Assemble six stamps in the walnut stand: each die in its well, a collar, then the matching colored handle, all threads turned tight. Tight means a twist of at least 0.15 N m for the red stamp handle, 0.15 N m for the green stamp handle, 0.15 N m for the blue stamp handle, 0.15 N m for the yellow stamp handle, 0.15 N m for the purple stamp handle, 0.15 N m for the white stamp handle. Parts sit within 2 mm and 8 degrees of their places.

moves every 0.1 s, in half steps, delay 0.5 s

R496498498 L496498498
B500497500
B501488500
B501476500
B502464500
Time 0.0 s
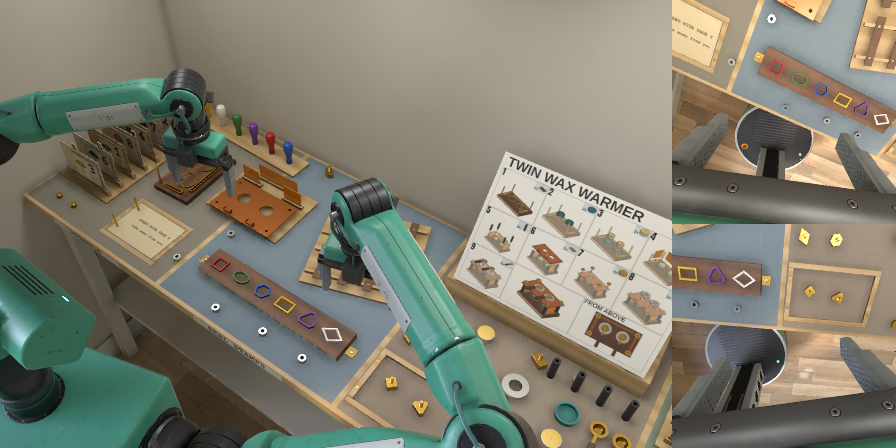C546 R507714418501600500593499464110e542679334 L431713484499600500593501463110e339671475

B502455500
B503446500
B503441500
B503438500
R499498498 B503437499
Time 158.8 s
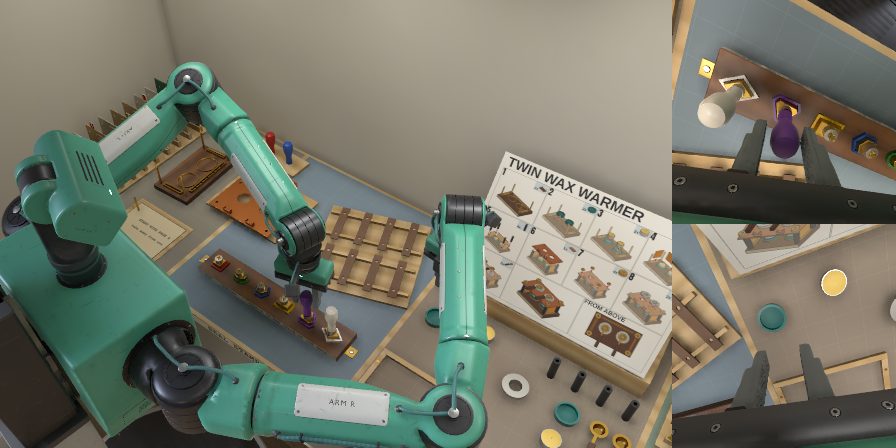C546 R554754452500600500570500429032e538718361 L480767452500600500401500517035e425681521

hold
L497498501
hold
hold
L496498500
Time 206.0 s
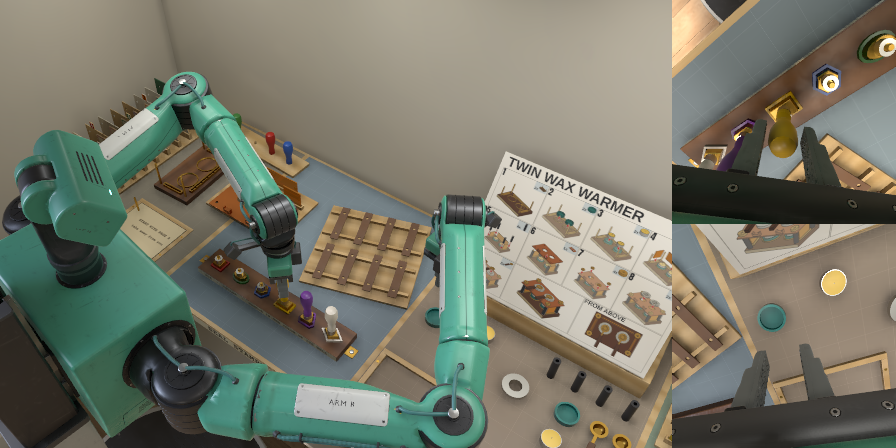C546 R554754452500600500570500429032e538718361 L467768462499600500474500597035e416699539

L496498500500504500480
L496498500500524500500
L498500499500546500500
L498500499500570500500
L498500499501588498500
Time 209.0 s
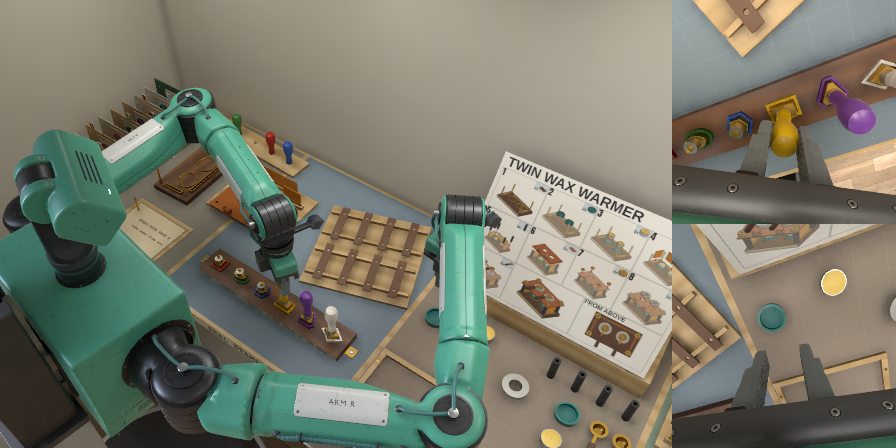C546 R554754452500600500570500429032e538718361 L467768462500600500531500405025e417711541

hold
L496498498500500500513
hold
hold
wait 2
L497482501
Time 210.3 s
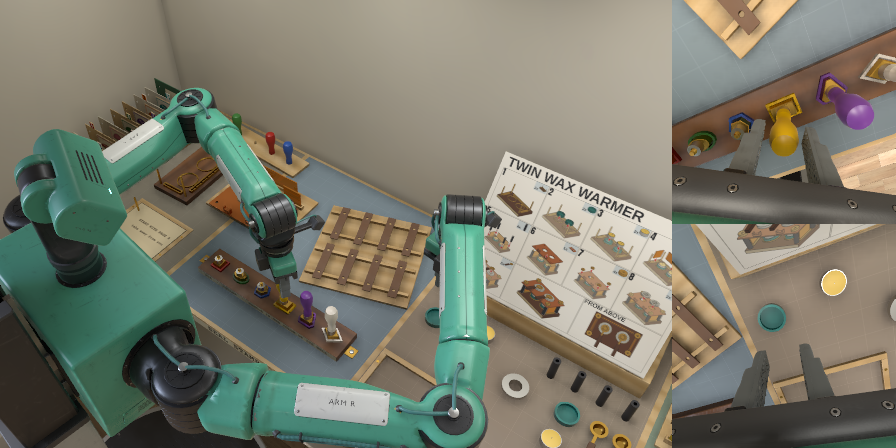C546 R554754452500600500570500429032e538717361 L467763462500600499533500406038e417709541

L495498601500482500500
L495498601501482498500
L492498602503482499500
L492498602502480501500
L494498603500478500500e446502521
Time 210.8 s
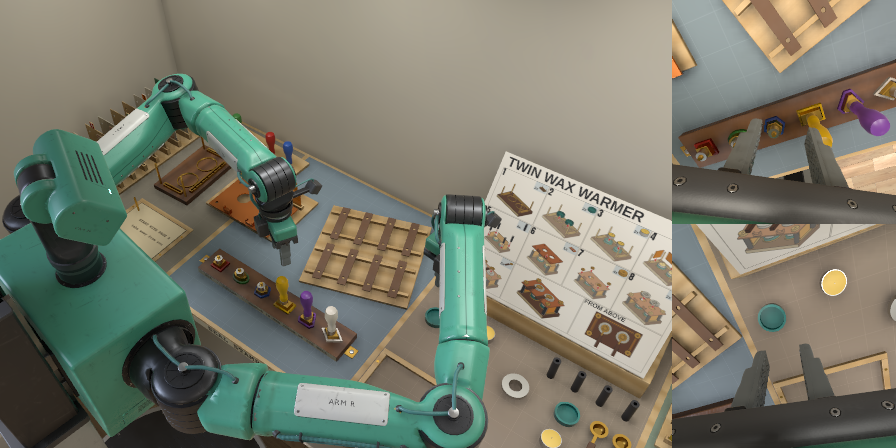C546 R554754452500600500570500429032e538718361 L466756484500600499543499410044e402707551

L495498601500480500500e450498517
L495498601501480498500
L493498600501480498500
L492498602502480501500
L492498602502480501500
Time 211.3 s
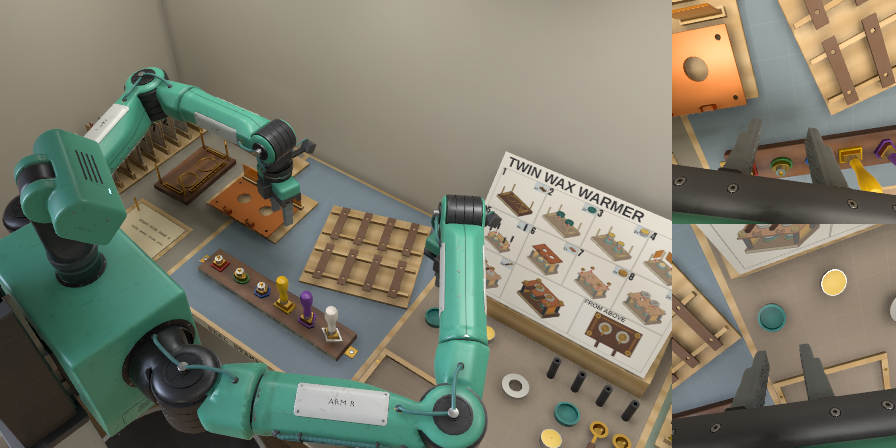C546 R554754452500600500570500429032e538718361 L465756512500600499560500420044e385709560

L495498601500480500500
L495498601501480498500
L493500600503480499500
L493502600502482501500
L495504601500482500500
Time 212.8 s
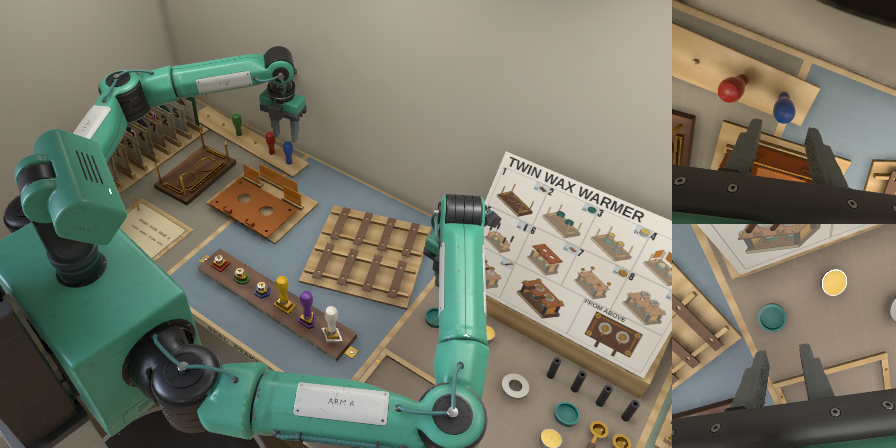C546 R554754452500600500570500429032e538718361 L463765584500600499590500456044e371715564

hold
L499498497
hold
L499498497
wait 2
L498522499e507502499
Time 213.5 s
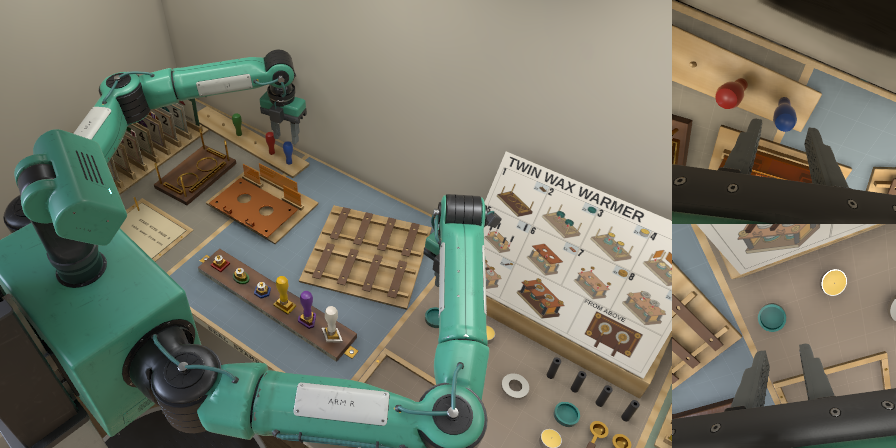C546 R553754452500600500570500429032e538718361 L463766584500600500590500456044e372715564

L499546502e507514499
L499548502
L500536500
L498518499
hold
L498498499
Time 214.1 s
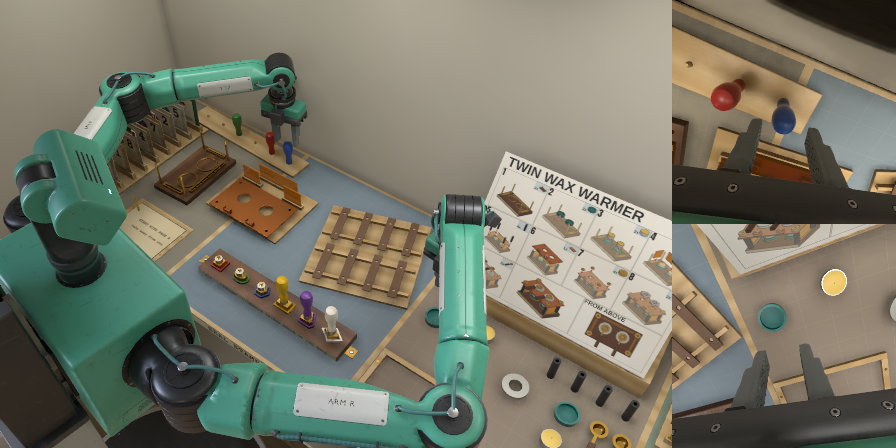C546 R553754452500600500570500429032e538718361 L463772584500600500590500456044e372716564

L498498499500500500471
hold
hold
hold
hold
hold
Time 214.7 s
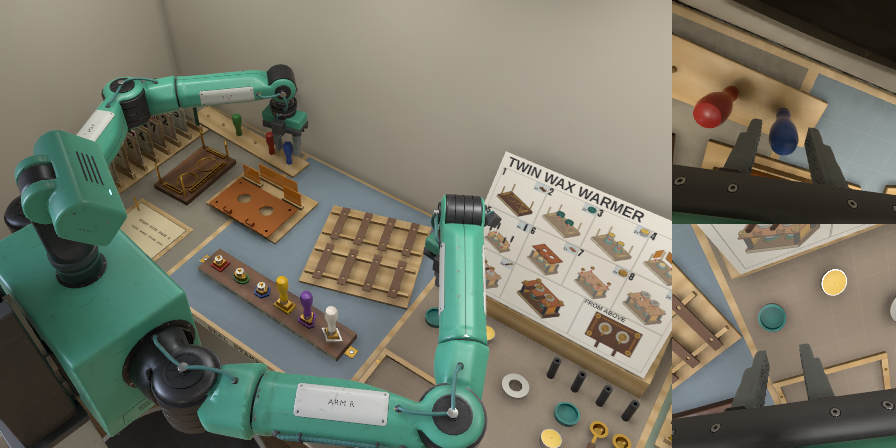C546 R554754452500600500570500429032e538718361 L464776584500600500590500456044e372719564

L498494499
L497472496500498500500
L497444492500494500500
L495426470500484500500
L494422447500474500500
L491440423500468500500
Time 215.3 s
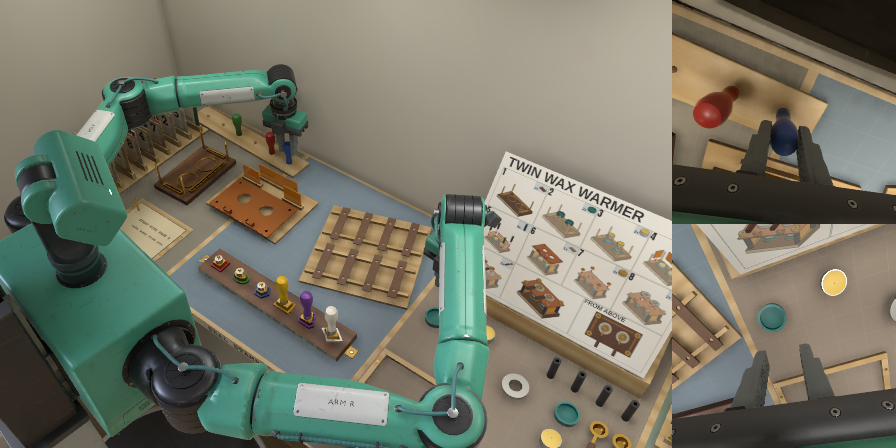C546 R554754452500600500570500429032e538718361 L464776584500600500590500456025e372719564

L490460407500466500500
L490478402497464501500
L492490403497464501500
L491498405498464499500
L492500403498464499500
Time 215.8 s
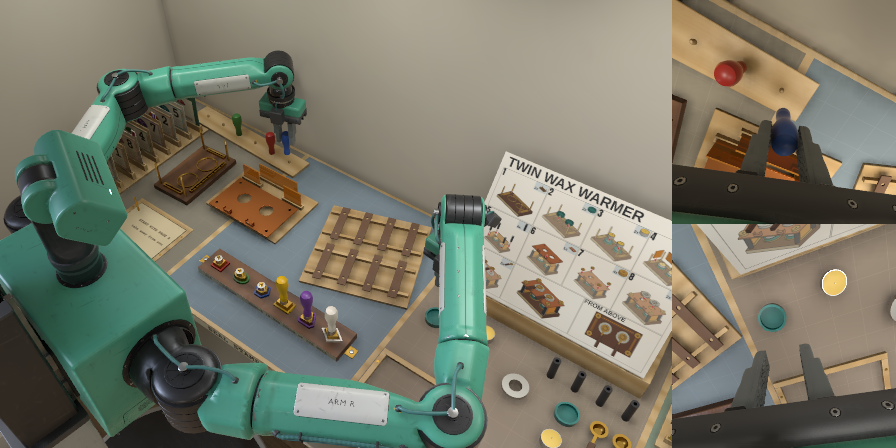C546 R553754452500600500570500429032e538718361 L463760576500600501596500471025e369711564

L490500407497464501500
L491498409499464502500
L493498410500466500500e523486494
L491500409498466499500
L491500409498464499500
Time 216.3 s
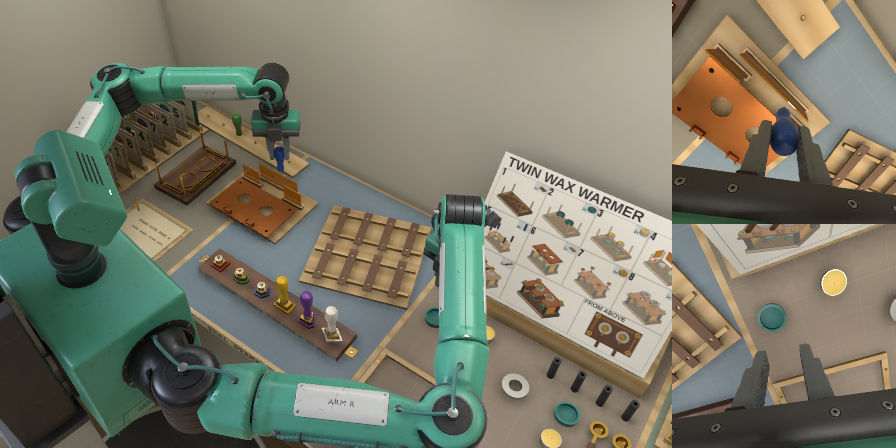C546 R554754452500600500570500429032e538718361 L461756550500600501600500505025e369710564

L492498412498464499500
L491498409499464502500
L489498409499464502500
L491500405498464499500
L491500405498464499500
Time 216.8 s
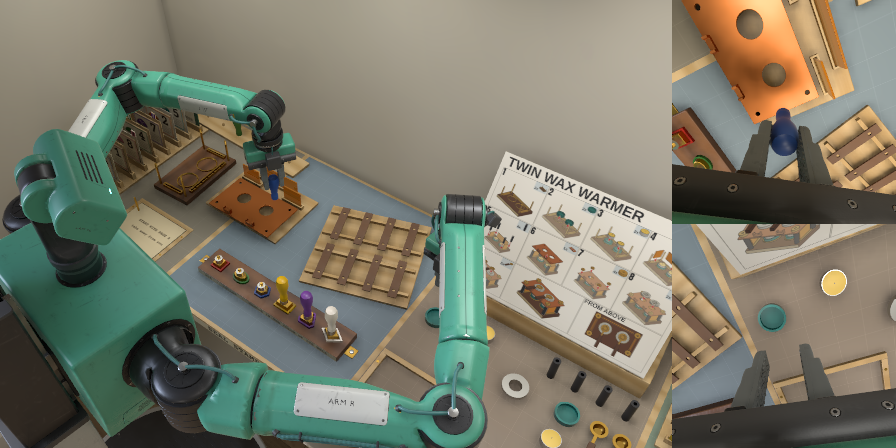C546 R554754452500600500570500429032e538718361 L458756524500600500593500537025e375707563

L489502400500464500500
L489506400500466500500e563482470
L491516405498468499500e562488467
L491524418498472499500e557500469
L492530446498478499500e541512478
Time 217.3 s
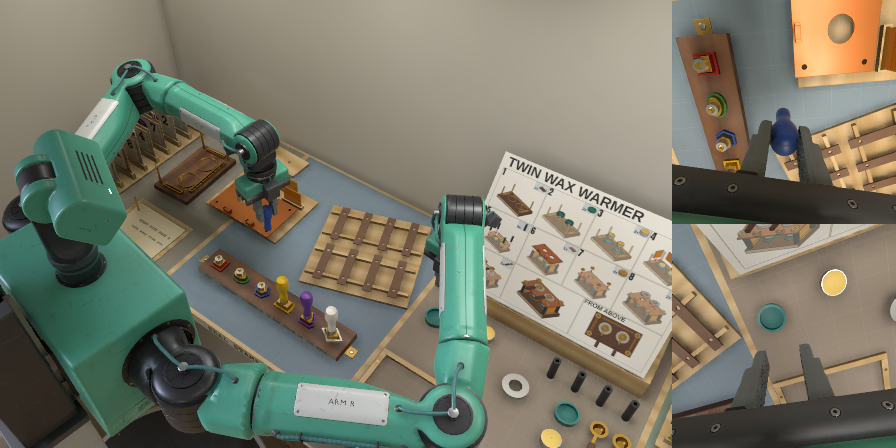C546 R554754452500600500570500429032e538718361 L456756499500600500575500567025e387704558

L494530472498486499500e521514491
L497518489
L496504498500498500500
hold
hold
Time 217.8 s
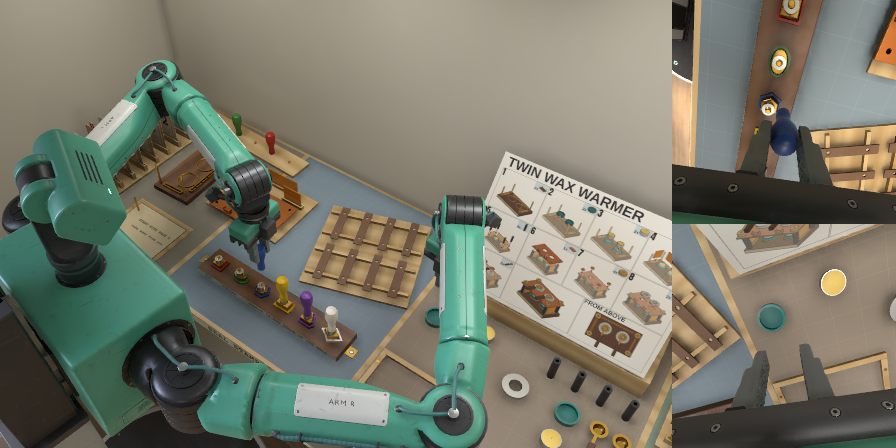C546 R554754451500600500570500429032e538717361 L454761474500600501552499586025e403701550

hold
hold
hold
L497498501
hold
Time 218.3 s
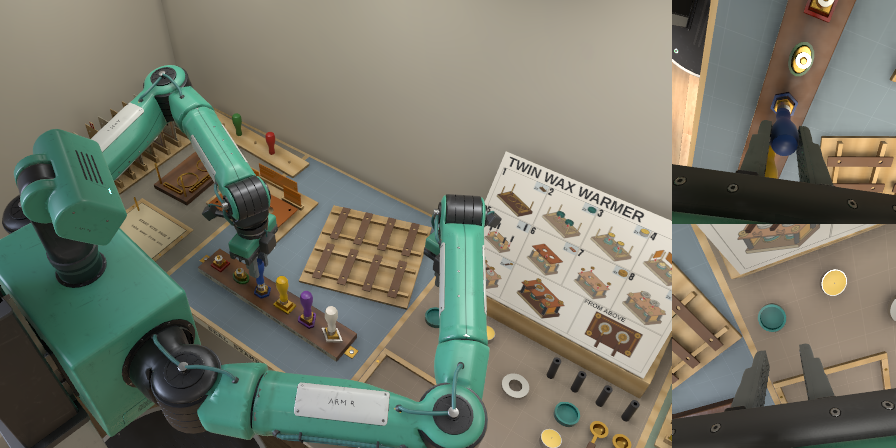C546 R554754452500600500570500429032e538718361 L454764472500600500548500588025e404702550

L497498501
hold
hold
L497502501
L500506500
L500506500
L498506499
L496508500
L496508500
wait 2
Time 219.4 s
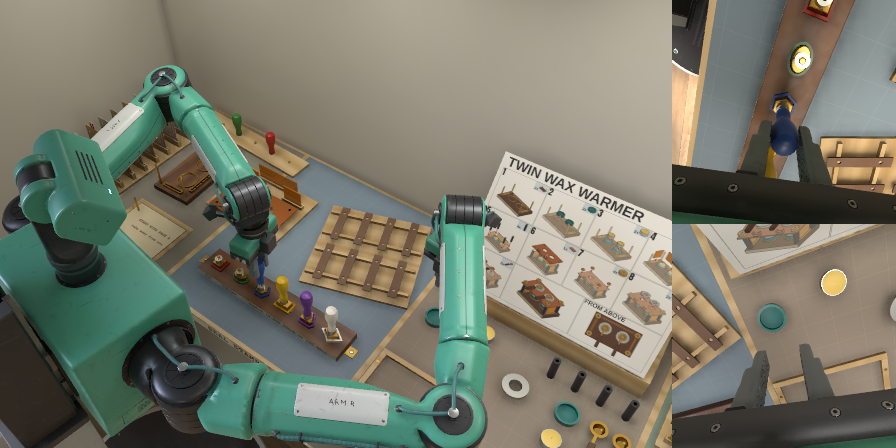C546 R554754452500600500570500429032e538718361 L454765472500600500548500588025e404703550

L498502499500524500500
L498502499500550500500
L498502499500574500500
L497502501500594500500
L497502501500602500500
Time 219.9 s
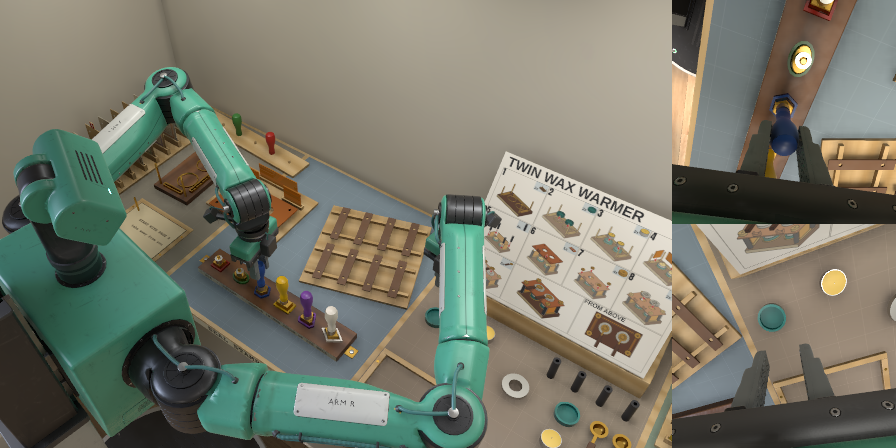C546 R554754452500600500570500429032e538718361 L454766472500600500548500588025e404704550

L497502501500602500500e498512504
L497502501500602500500
L497502501500602500500
L497502501503602499500
L497502501503602499500
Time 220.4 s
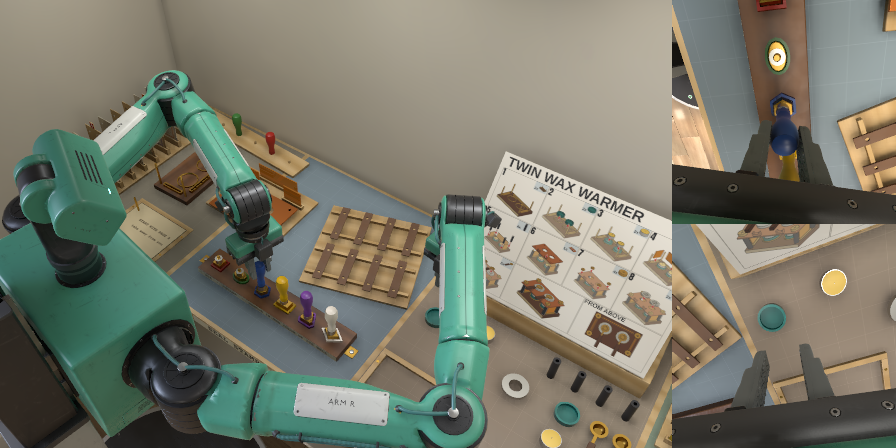C546 R554754452500600500570500429032e538718361 L454766472500600500590500543025e404707550

L497502501501602498500e499510502
L497502501500602500500
L497502501501602498500
L497502501503602499500
L497502501503602499500
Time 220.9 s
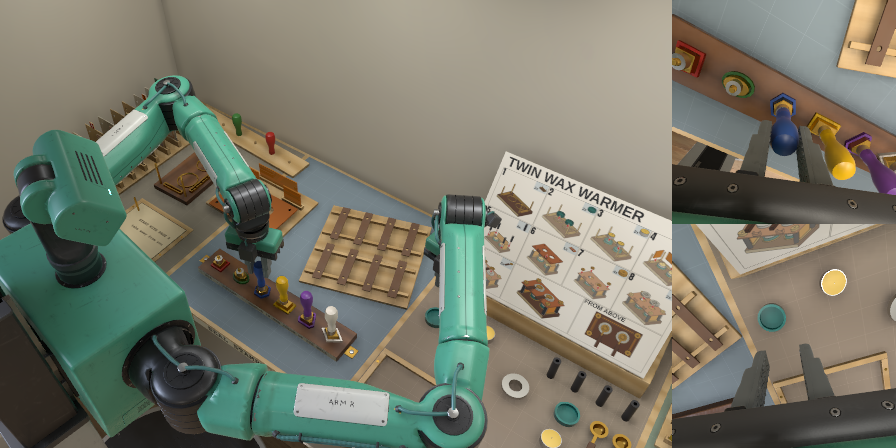C546 R554754452500600500570500429032e538718361 L454766472500600500587500450025e405710550

L499502502501602498500
L499502502500604500500e500508500
L497502501501600498500
L497502501501582498500
L497502501501560498510
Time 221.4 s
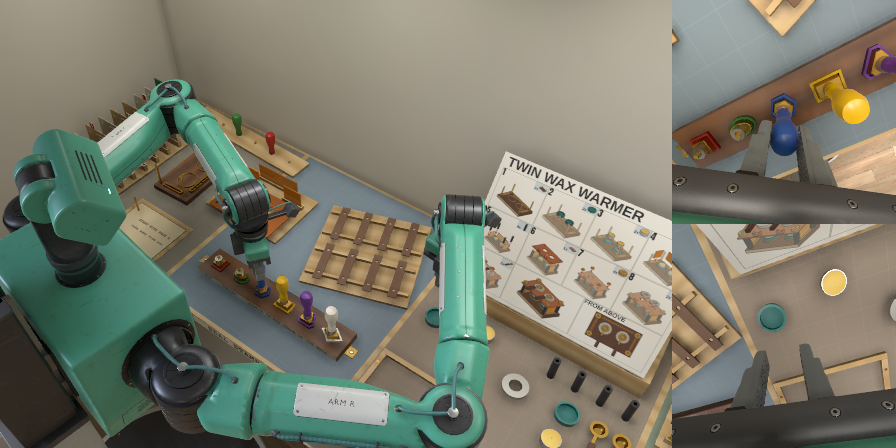C546 R554754452500600500570500429032e538718361 L454766472500600500508500400025e405713551

L497502501500532500500
L497502501500508500500
L498498499500478500500
L498498499500450500500
L497498501500422500500
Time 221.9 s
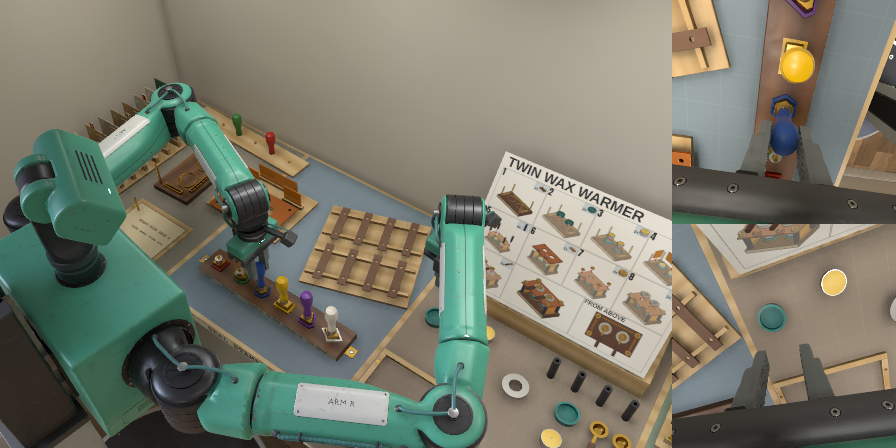C546 R554754452500600500570500429032e538718361 L454767472500600499430500429026e404715551

L497498501500402500500
L498498499500394500500e501486498
L498498499500392500500
L498498499500392500500
L497500501498390499500
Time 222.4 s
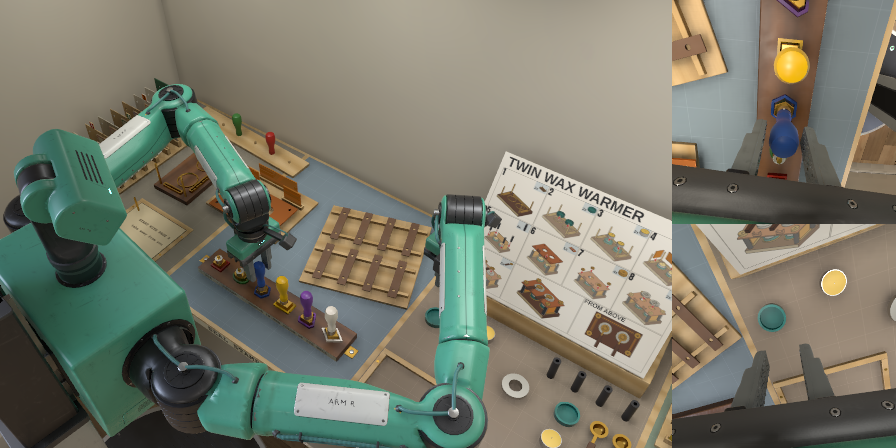C546 R554754452500600500570500429032e538718361 L454767472500600500452500412035e404715551

L497498501498390499500
L497498501500392500500e497484501
L496498498500392500500
L496498498498392499500
L498498499498392499500
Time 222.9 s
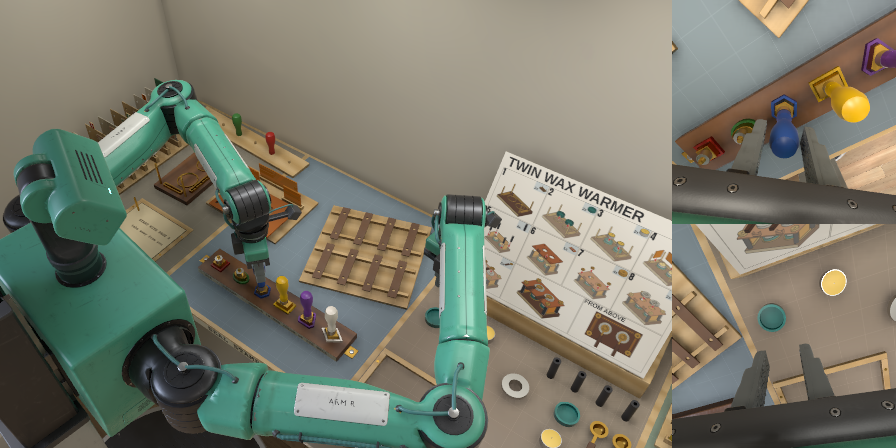C546 R554754452500600500570500429032e538717361 L454767472500600500541500409035e404712551

L497500501500392500500
L497500501500392500500
L498498499498390499500e499486497
L498498499498390499500
L497498501498392499500
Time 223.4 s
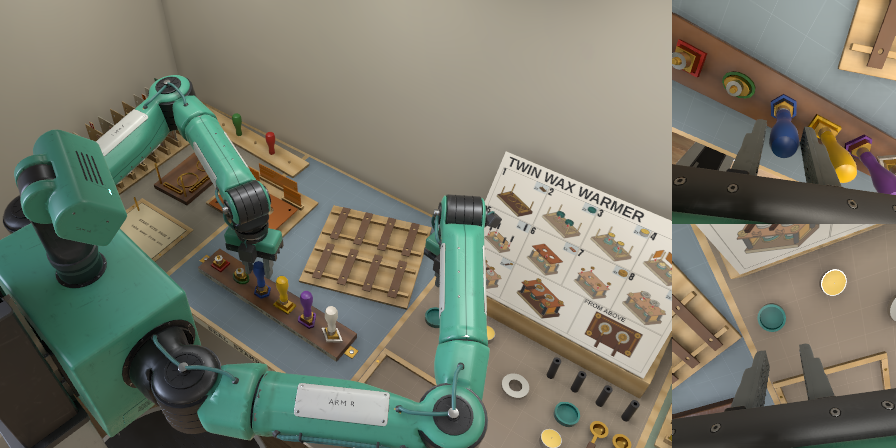C546 R554754452500600500570500429032e538718361 L454767472500600500599500489035e404708550

L497498501500392500500
L496498498499392502500e499482497
L496498498498392499500
L497498501500390500500
L497500501500390500500
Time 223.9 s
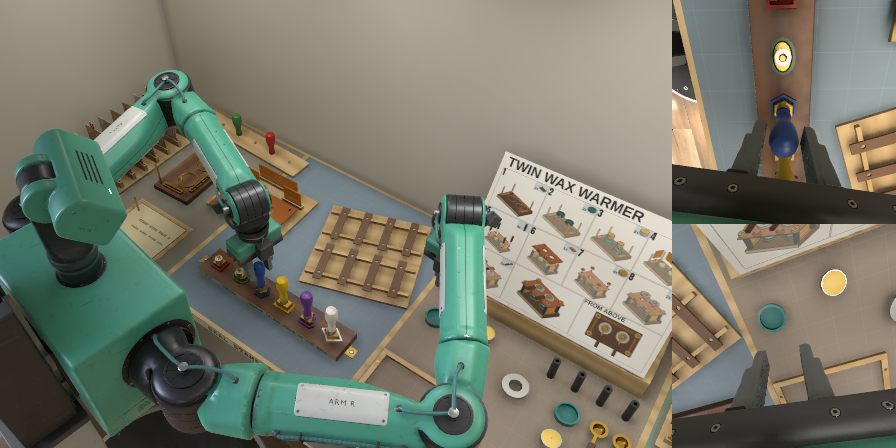C546 R554754452500600500570500429032e538718361 L454767472500600500559500581035e404705550

L498500499500392500500
L498498499498392499500
L498498499498392499500e497478496
L497498501500392500500
L498498499500396500500
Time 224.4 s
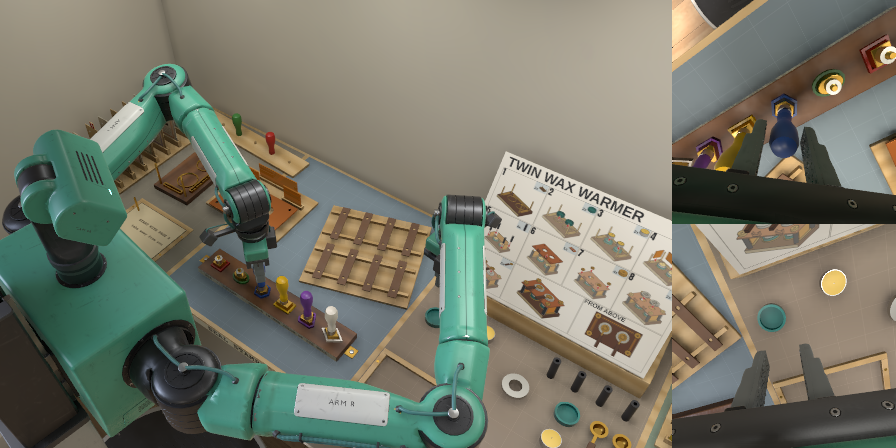C546 R554754452500600500570500429032e538718361 L454767472500600500461500592035e404700549

L498498499498414499500
L497498501500438500500
L497498501500468500500
L498498499500490500500
hold
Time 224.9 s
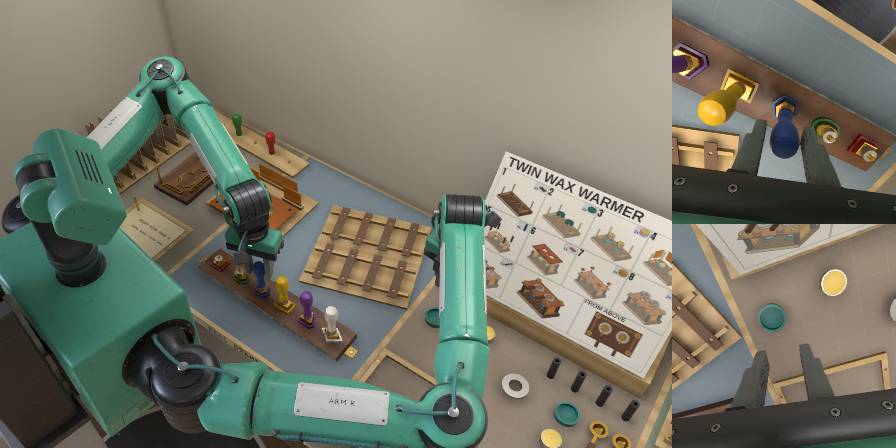C546 R554754452500600500570500429032e538717361 L454767472500600500400500504035e403695548

hold
L496498500500526500480
L496500500500554500500
L497500501500578500500
L497500501500598500500
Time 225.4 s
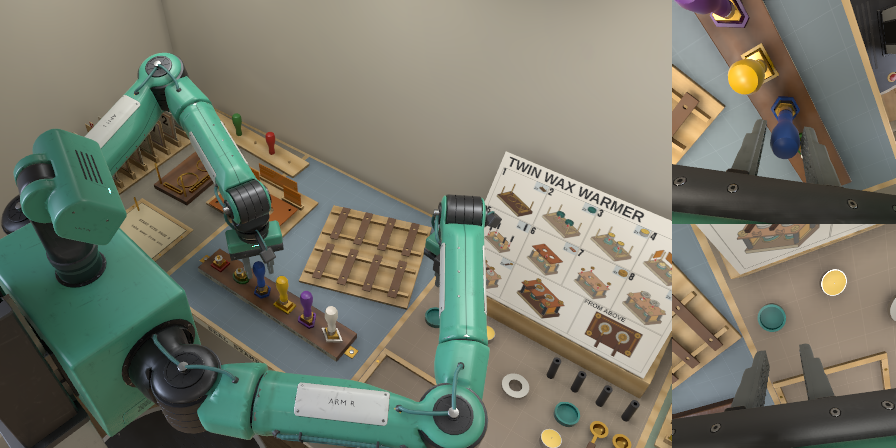C546 R554754452500600500570500429032e538717361 L454767472500600500403500475035e403693547

L497500501500608500500e500518504
L497500501501608498500
L497500501501608498500
L499500502501608498500
L500500500501606498500
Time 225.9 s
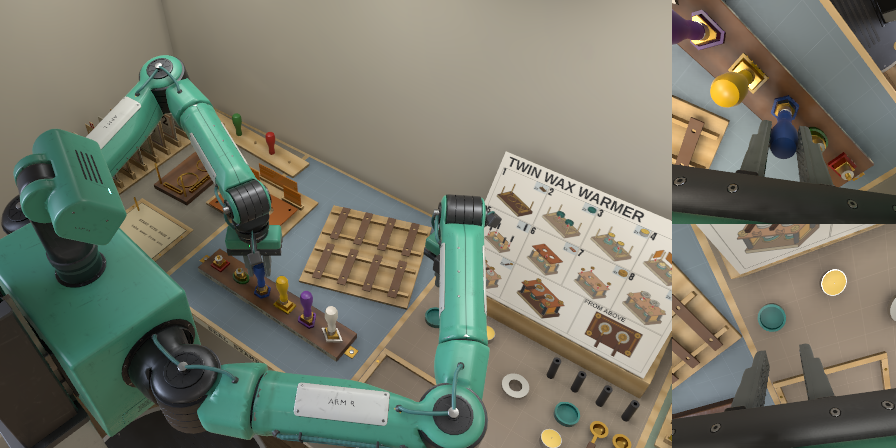C546 R554754452500600500570500429032e538717361 L454767472500600500402500521025e403697549

L500500500501608498500
L498500499501608498500e501512503
L498500499501608498500
L498500499501608498500
L499500502501608498500
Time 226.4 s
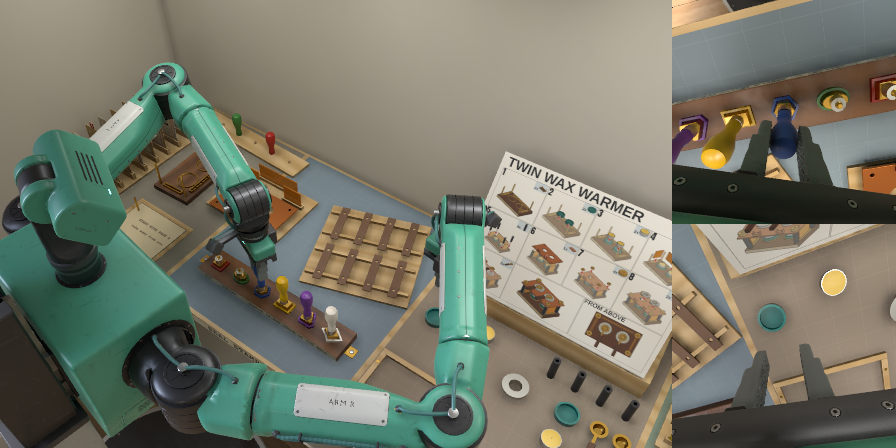C546 R554754452500600500570500429032e538718361 L454767472499600499468500595025e404702550

L499500502501608498500
L499500502501608498500e498510504
L499500502501606498500
L500500500501606498500
L500500500501608498500
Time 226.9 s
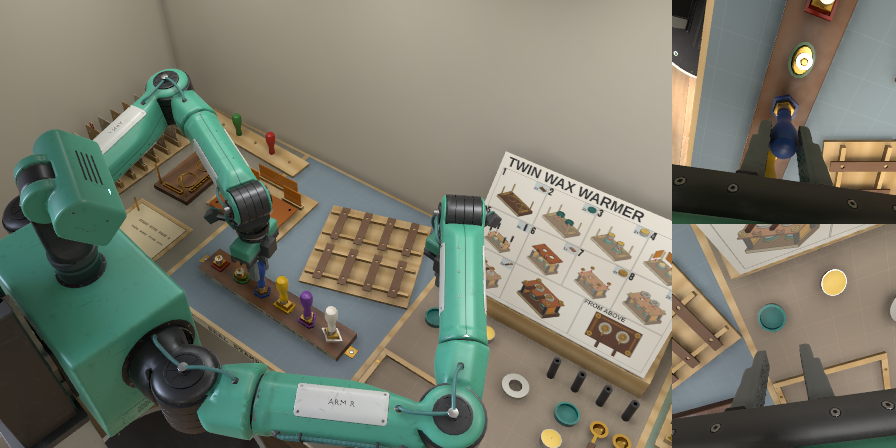C546 R554754452500600500570500429032e538718361 L454767472499600500565500576025e404706550

L500500500501610498500
L498500499499608497500
L498500499499608497500e495506504
L498500499499608497500
L500500500501608498500
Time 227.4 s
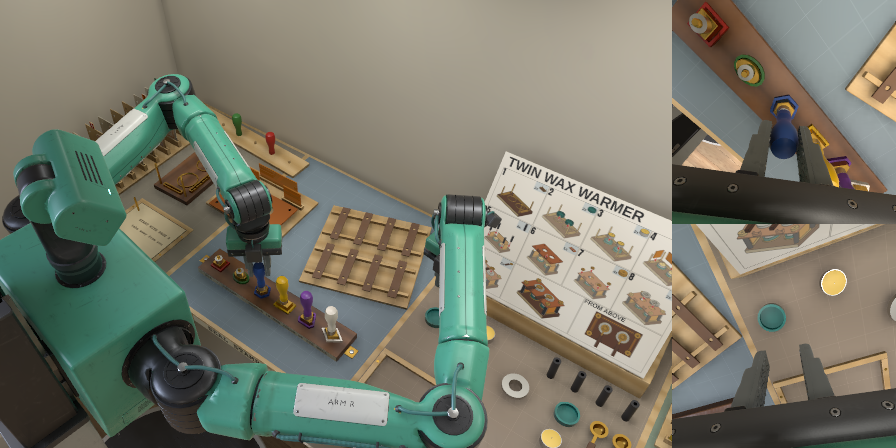C546 R554754452500600500570500429032e538718361 L454767472499600500599501483025e405710550

L500500500501608498500
L498500499499608497500
L497500501499608497500
L497500501501604498500
L498500499501586498500e500502500
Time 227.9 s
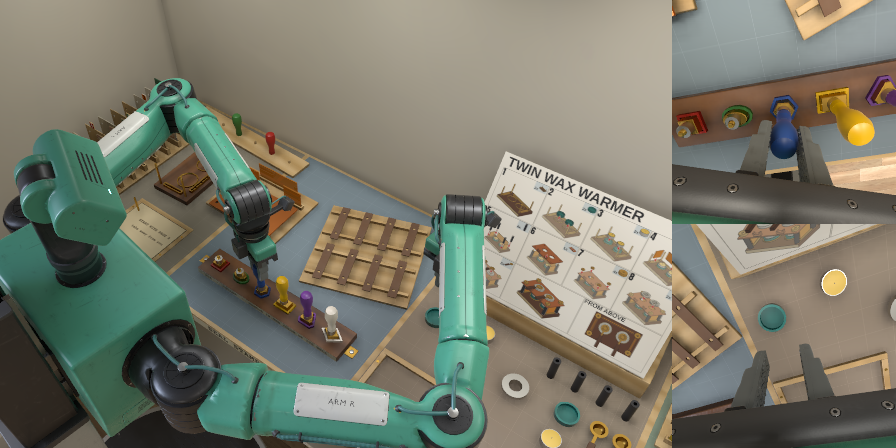C546 R554754452500600500570500429032e538718361 L454767472499600500535500406025e405712550

L498500499501560498510
L497500501501534498500
L497500501501510498500
L497498501500478500500
L498498499500448500500
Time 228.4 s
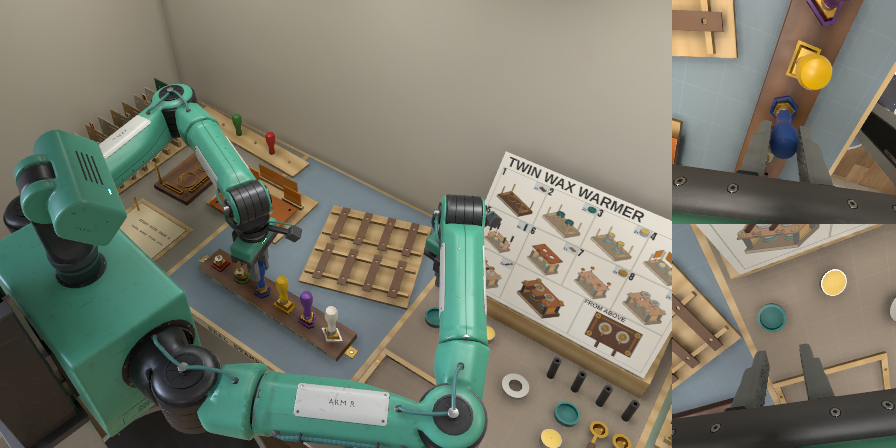C546 R554754452500600500570500429032e538718361 L454767472500600500440500420025e405715551

L498498499500420500500
L497498501498400499500
L497498501498392499500
L496500500500392500500
L496500498500392500500e500488500
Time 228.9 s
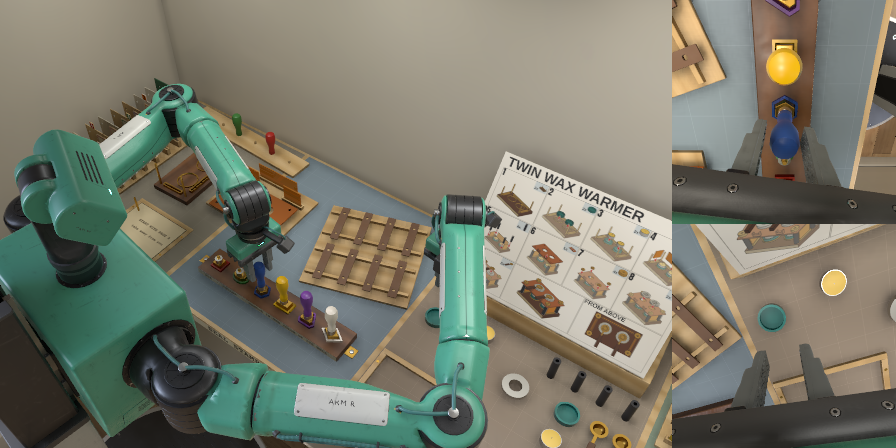C546 R554754452500600500570500429032e538718361 L454767472500600500433500425035e405715551

L498498499498390499500
L498498499498392499500
L497498501500392500500
L497498501500392500500e497484501
L498498499498392499500
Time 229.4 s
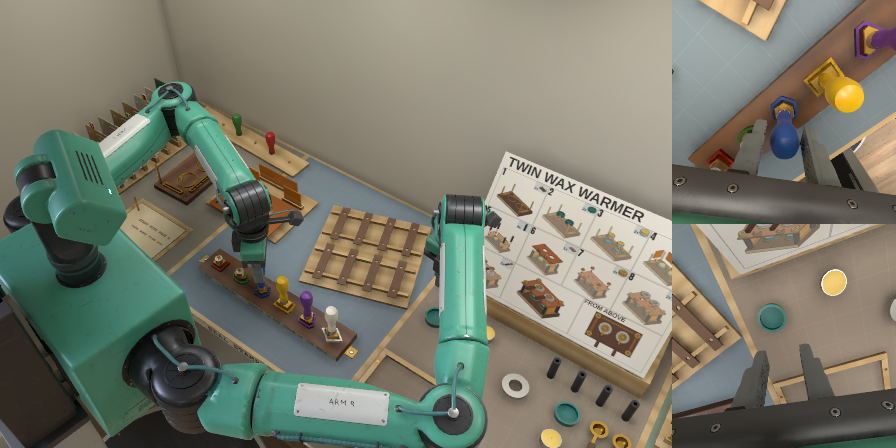C546 R554754452500600500570500429032e538718361 L454768472500600501523501403035e405712550

L496498498498392499500
L496498500500392500500
L497498501500390500500
L498500499498392499500
L498500499498392499500e498486499
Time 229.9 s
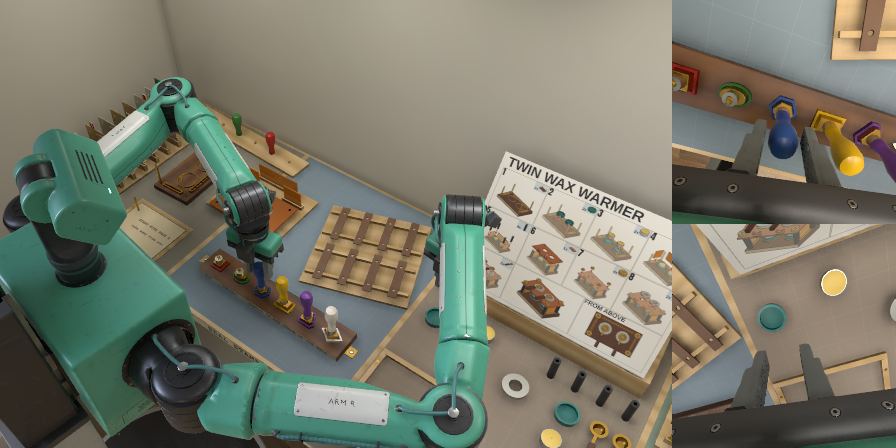C546 R554754452500600500570500429032e538718361 L454767472500600500598500480035e405709550

L497498501498392499500
L497498501500392500500
L496498500500392500500
L498498499498392499500
L498498499498392499500e496484498
